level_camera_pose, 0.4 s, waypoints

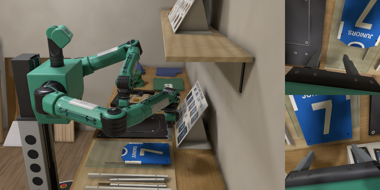R 135 703 1261, -1 100 -5, 5 6 100, 110. L -105 675 1382, -2 100 -5, -5 -5 -100, 64. Base. Camera 831, 0 36 93, 100 1 0
R534676565499600495505506600110 L474669595498600495495495400064 B500500500

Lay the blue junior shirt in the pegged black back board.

R537679561499600493505507600110 L471679564498600494495493400064
